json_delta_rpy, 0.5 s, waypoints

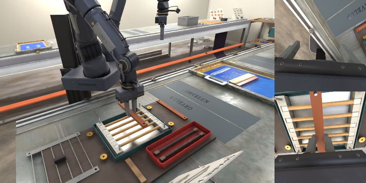R 321 -468 115, 1 1 -100, -76 -65 -1, 21. L 442 57 330, 0 0 -100, 0 -100 0, 110. Base. Camera 440 -1064 544, -13 87 -48, 99 13 -3

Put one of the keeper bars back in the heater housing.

{"right": {"position": {"x": -79.2, "y": -76.3, "z": -8.4}, "rotation": {"roll": -0.2, "pitch": 0.1, "yaw": 0.0}, "grip": 0.00}, "left": {"rotation": {"roll": 0.0, "pitch": -0.1, "yaw": 0.0}}}
